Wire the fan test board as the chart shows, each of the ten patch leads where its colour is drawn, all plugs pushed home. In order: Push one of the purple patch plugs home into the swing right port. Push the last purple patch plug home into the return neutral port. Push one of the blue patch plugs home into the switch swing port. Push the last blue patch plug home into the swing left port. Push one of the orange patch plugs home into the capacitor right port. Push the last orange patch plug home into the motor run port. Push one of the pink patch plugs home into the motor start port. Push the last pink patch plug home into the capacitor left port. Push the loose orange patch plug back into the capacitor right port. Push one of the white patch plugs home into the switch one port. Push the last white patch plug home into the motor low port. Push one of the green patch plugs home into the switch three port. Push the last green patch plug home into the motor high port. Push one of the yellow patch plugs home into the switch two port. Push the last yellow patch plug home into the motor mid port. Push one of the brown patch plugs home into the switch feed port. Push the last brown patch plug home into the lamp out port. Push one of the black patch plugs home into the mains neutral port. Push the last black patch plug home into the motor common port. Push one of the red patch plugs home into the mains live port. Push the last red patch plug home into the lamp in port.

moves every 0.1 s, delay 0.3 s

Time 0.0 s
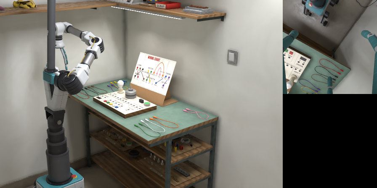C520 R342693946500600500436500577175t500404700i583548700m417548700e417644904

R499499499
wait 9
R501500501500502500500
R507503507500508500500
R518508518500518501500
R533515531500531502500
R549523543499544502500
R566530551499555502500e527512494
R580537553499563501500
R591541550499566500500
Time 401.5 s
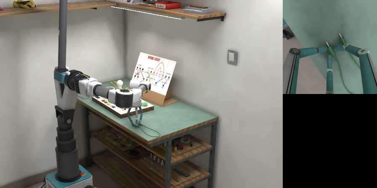C520 R486774854500600500594500467017t500485700i514508700m488507700e470691767

Rm506497499
Rm507496499
hold
hold
hold
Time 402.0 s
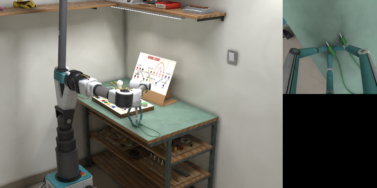C520 R486774854500600499594500467017t500485700i515508700m489506701e470691767

Rm507496499
hold
Rt500503499i496498499m506497498
Rt500507498i492496497m510494496
hold
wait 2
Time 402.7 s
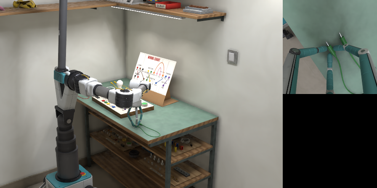C520 R486774854500600499594500467015t500486700i514508700m490506701e470691768

R498499501t500505498i491494497m509496497
R498497501t500507497i489493496m512495495
R498490502i488492496
R497481503i487492495
R496469505501501499500t500505499i486492495
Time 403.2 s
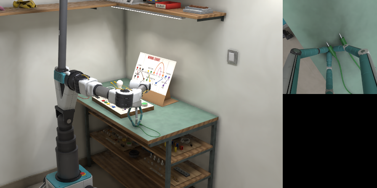C520 R486774854500600500594500467008t500490698i513508699m493501699e470691767

R495459508501502498500
R494447511502502497500m511499497
R492440513502502497500i487493495e506488506
R489439518502502497500e510485511
R487443523502503497500e515482517
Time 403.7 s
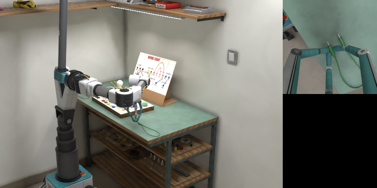C520 R485764856501600501594499465007t500491698i513508699m494500698e470690768

R483453531502503497500e518481525
R480463539502503497500e523480533
R476476548502503497500e527478542
R473487555502503497500e529478550
R471497558502503497500i487492495m512500496e528479554
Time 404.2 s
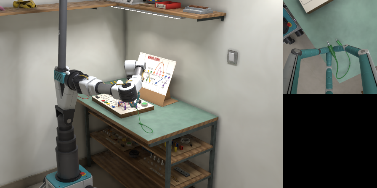C520 R481740866506600504592496462007t500492698i513508699m494500698e476684774

R470505556502502497500e524482556
R469515547502502498500
R469525538502501499500
R468534525
R468542515
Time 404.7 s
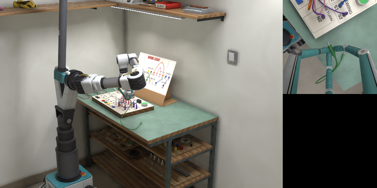C520 R470737889511599506590493458007t500492698i513508699m494501698e488673798

R470543507501500500500
R474539503
R479529500
R485520499
R491511500
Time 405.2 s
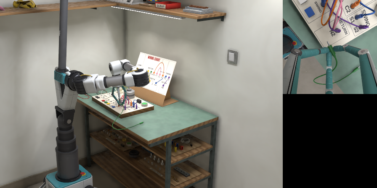C520 R457753898511599508590493457007t500492698i513508699m494501698e493675816

hold
Rt500503499m512501496
hold
hold
hold
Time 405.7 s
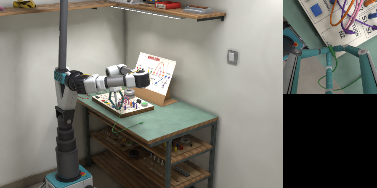C520 R452760898511599508590493457007t500492698i513508699m494501698e495678820

R497504499500498500500t500502500i488493496m511502497
R496510498500496499500t501500500i490495496m508502498
R496514497500495500500t500499501i491496497m506502499
R497515497502495501500t500498500i493497497m504503499
R499511496508495505500i494497498m504503499
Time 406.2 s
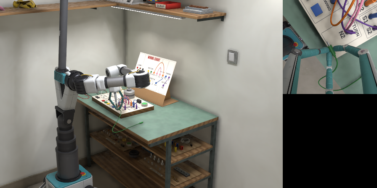C520 R452761897511599508590493458007t500491698i513508699m495501698e495679820

R500507494516495509500t500499500m503503499
R502503492522495513500i495497499
R503503491526495515500i496497499m502501500
R503504492528495516500
R503505493529495517500
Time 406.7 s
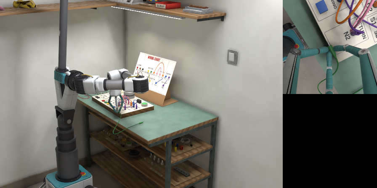C520 R451766897504598520594503465010t500489698i514509699m494501698e493684810

R503504495524495514500m501502500
R502503498515497509500
Ri495498499
R499500502502500501500
hold
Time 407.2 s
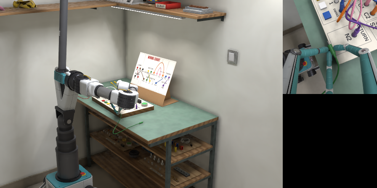C520 R452766895480582554591536479010t500489699i515508699m494501698e473694771

hold
R499501499506498504500
R500502498513497508500
R502504496520496512500
R503505496523495513500
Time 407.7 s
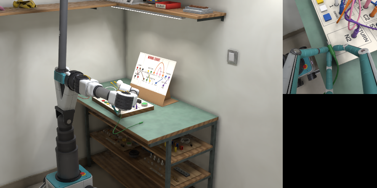C520 R452766896478580557591538481010t500489699i514507699m493501699e470695767

R506506497522496512500
R505506498519497510500
R503504499513498506500
R501501500508499503500
hold
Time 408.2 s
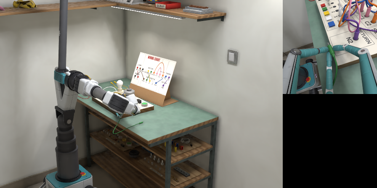C520 R452767895462556573583556500010t500489699i514507699m493502699e462696760

hold
hold
R498496500
R497493501499500499500t500504499i493497498m507498498
R496483503495500497500t500508497i488494495m512495495
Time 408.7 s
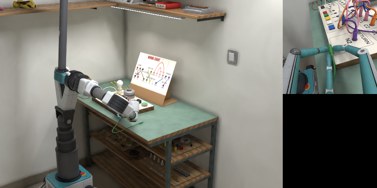C520 R452767895458547578580559507010t500488699i513507699m493502699e462696760

R494472507491500494500t500510496i485492494m514493494
R492461512486500490500t500510496i484491494m514493494
R491455515482500488500t500511496i483490493m516492493
R490453520478500486500t500513495i480488491m519491491
R490456527475500484500e554488556
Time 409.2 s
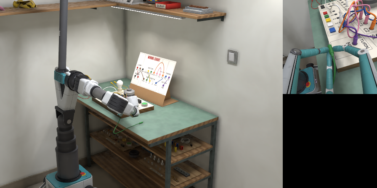C520 R451762896461554575583556503006t500491698i512507699m495501698e461696759

R489458534472501482500i480488492e569475585
R488464540472502481500e569460609
R486472543473502481500t500512496i481489492m517492492e557450623
R483479545475501482500t500507498i486491495m512495495
R481486547475501483500
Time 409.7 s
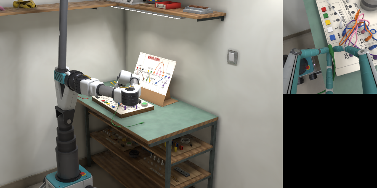C520 R448745905476582551593534488005t500492697i512507699m495501698e478692777

R480491550475500484500
R480496553475500484500
R479499555475500483500t500510497i484490494m515494494e469464626
R478501559475500482500t500511496i482489493m517493493e454469622
R477502561474500482500t500513495i480488491m519491491
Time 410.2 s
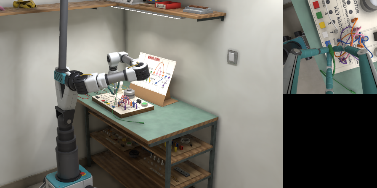C520 R444739923500599516598503480006t500491698i512507699m495501698e494669833

R477510560476500483500
R478519557478500485500e429502594
R482528546484500489500e438507571
R487531534490499492500e453511549
R493530519495499496500
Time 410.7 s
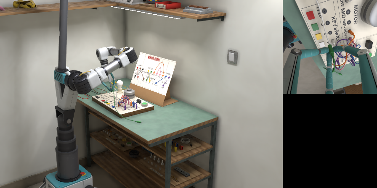C520 R436741946525594478595471485005t500492698i511507699m495501698e474658887

R497527508t500511496i481488492m518492492
R499518502t500507498i487491495m513495495
R499509499
hold
R499500499501500500500
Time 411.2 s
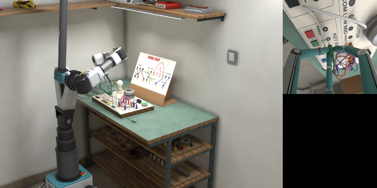C520 R433753956533588466592461490005t500492698i511507699m495501698e455663908

hold
R499499500
R500501499
R501503498
R503507496
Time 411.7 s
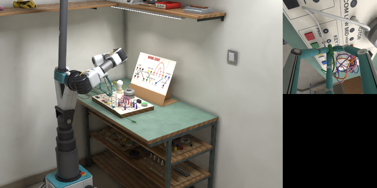C520 R433754956533588467592461489006t500491698i512507699m495501698e455664908

R504510494
R505511494
R504510494
R502508496
R500507498
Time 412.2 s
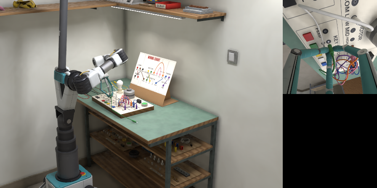C520 R434757955533588467592462489006t500491698i512507699m495501698e456665908

R499506500
R499504500
R499503500
Rt500510497i484490494m515494494
Rt500512496i482489493m517492493
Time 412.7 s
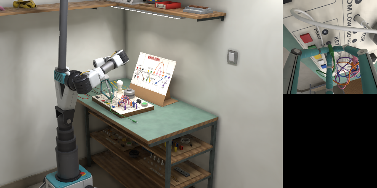C520 R435761954533588467592462489006t500491698i512507699m495501698e458667907

Rt500513495i480487491m519491491
Rt500513495i479487491
hold
hold
R499501500
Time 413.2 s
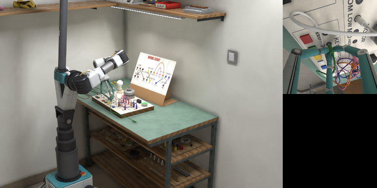C520 R435761954533588467592462489005t500492698i512508699m496501698e458668908

R500502499502500501500
R500503499504500504500
R501502498508500507500
R502502497510500510500
R502501497511500510500
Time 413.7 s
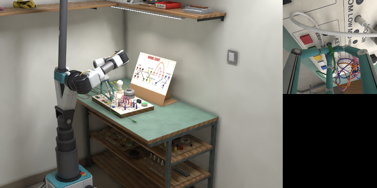C520 R435762954533589468592462489005t500492697i511508699m495501698e458668907

R502501498509500509500
R501502499506500506500
R500502500
hold
hold
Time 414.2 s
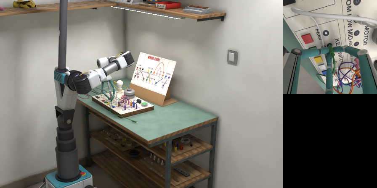C520 R435762953521596480596476485004t500492697i511509699m496501698e468667898

R499501501t500512496i481486492m518492492
R499499500501500501500t500506498i487490495m510496495
R501494500506500506500t500498501i497495499m499503500
R503489499511500511500t500494502i502498501m493506502
R505484499515500515500t500494502m493507502
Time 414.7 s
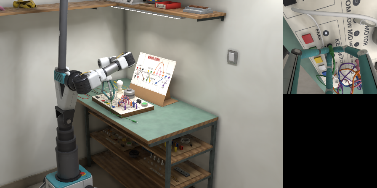C520 R435762953519596481596478484004t500492698i510509699m495501698e470668896

R504483498515500514500t500499500i499498499m501501500
R502488499510500510500t500506498i493496497m509495497
Rt500508498i492495497m511494497
R499499501t500506498i493496497m508496497
R498503502t500504499i496498499m505498498
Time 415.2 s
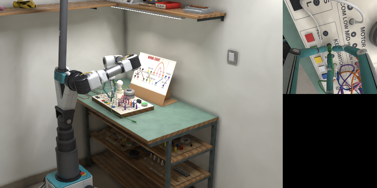C520 R436758954503600498598497482011t500487699i511506699m491505699e480669884

R499506501500500500500m505497498
R499510500e501504500
R500513500t500504499i495497498m506497498
R500515499t500505499i494496498m506496498
R500516500t500506498i493495497m507496498
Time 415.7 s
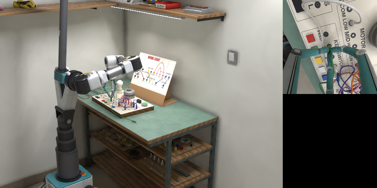C520 R436758955500600500598500482003t500491698i508505698m496503698e482670880

R500515500
Rt500504499i495497499m505497499
hold
hold
R500510501
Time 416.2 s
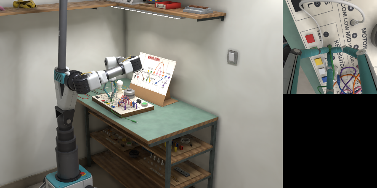C520 R436760954500600501598500482002t500491698i507505697m496503697e482671880

R500508501
R500505501
R500502501i496497499m505497499
R500497500t500501500i499498500m501499500
R500492500t500496501i504502501m494503502
R500487499t500493501i507504501m490506502
R500480498t500493501i507504501m490506502
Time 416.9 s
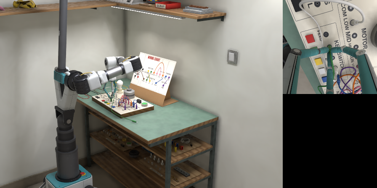C520 R436760954500600500598500482002t500491698i507505698m496503697e482671880

R500474495m493505501
R501467494t500499500m498502500
R503461490
R505456486m501500500e502477480
R510455478500504500500
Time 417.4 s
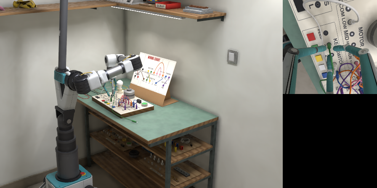C520 R437754954500600500598500482022t500482699i514509699m485508700e482668879

R516457469500509500500
R522465457500517500500
R528474448499524500500
R532484441499533500500e514493432
R535491437499539500500e512497425
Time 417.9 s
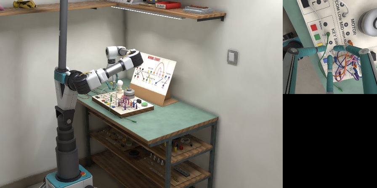C520 R440736947500600501598500478022t500483699i515509699m485509700e484659869

R536496434499544500500e508501422
R536498433499547500500e504506421
R536499433499548500500e500511420
R536500434499548500500e495513419
R535502435500547500500e490518422
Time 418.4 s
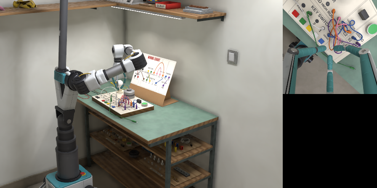C520 R455729922500600501577500436022t500483699i515509699m485509700e490656839

R534506438499547500500e487521428
R530515443499547500500e486526436
R527525451499546500500e486528446
R521539460499542500500
R517548468499536500500
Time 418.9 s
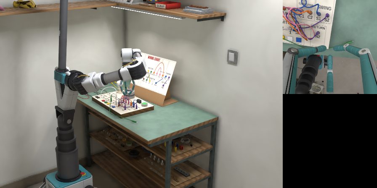C520 R471730893500600501516501401022t500483699i515509699m485509700e487661805

R512551477499528500500
R508547484499520499500
R504537490500512499500
R502526493
R501514496
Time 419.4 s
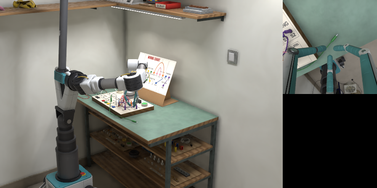C520 R481746876499600500458500409022t500483699i515509699m485509700e483674787

hold
hold
hold
R498506500500500501500
R498514500501501502500e498505497
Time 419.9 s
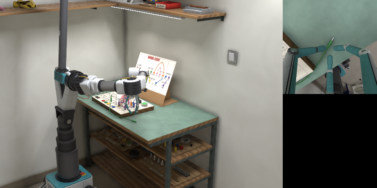C520 R483758872500600500448500414022t500483699i515509699m485509700e482679784

R498526499e499508496
R499532499501502502500e499509496
R498533499501501502500e499510496
R498528499
R498518500
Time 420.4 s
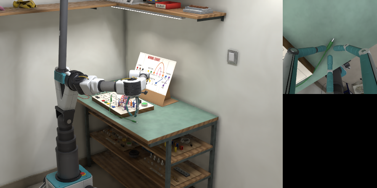C520 R483764872498600501448500415022t500483699i515509699m485509700e482680784

R498510500
R499504501
hold
hold
hold
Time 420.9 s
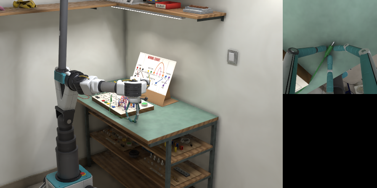C520 R483774872496600502447500415022t500483699i515509699m485509700e482682784

hold
Rt500502500i499499500m502498500
Rt500504500i497498500m504497500
R498499500t500504500m505497500
Rt500499500i496498500m505497500
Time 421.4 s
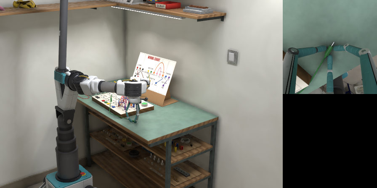C520 R483774872496600502447500415022t500483699i515509699m485509700e482682784

Rt500499500i496497500m500500499
Ri496497500
Ri496497500
Ri496497500
Rt500503499i497498499m502498500
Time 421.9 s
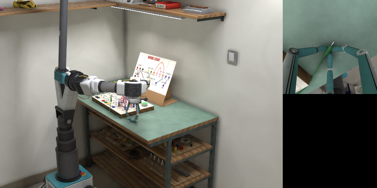C520 R483774872497600502447500415015t500483700i510507700m489507699e482682784

Rt500507498i493496497m507496498
Ri494496497
Ri494495497m505497498
Rt500506498
Rm502497499
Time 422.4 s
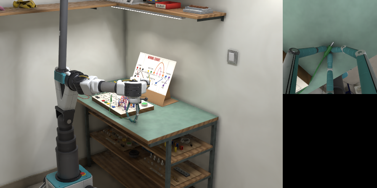C520 R483774872496600502447500415011t500485699i507506699m491506699e482682784

Ri496495498
hold
Rt500507498i495493498m503495499
R499497500t500510497i492491496m506493497
R499495501
R498488502500501500500t500511497m506494497
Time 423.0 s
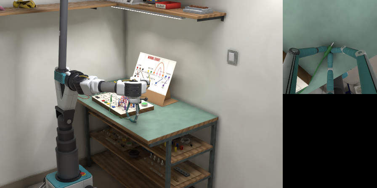C520 R483774872496600502447500415009t500485699i506506699m492506698e482682784

R496479503500502499500t500510497
R494465506501504499500i494491497
R492453508501506498500
R490442512501509497500i491493496m507495497e498481500
R488435514501511496500
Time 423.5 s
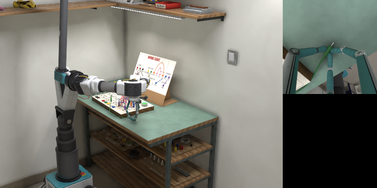C520 R482770873497600502446500416008t500485699i505505698m493505698e482682784

R484437520501512496500
R480444526502512496500
R474458535502512496500
R469470543502512496500e511466542
R463484550502512497500i493491496m506494497e512465554
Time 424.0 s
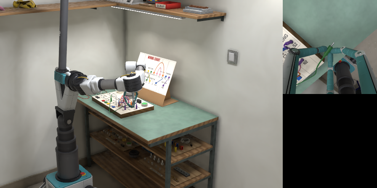C520 R478745879502600504434505425007t500485699i504506698m494505698e482674786

R460495554503512497500e510467562
R461509547503510497500
R465520536503508498500
R471532516502506499500
R476540500
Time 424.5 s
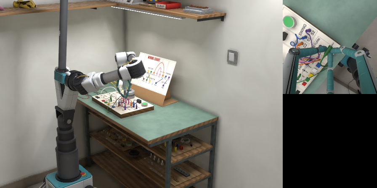C520 R465736898509599506423511438007t500485699i505505698m494505697e487658808

R482545486501502500500e506515502
R486543480
R490534480i492493496m506495497
R492525485
R495514492
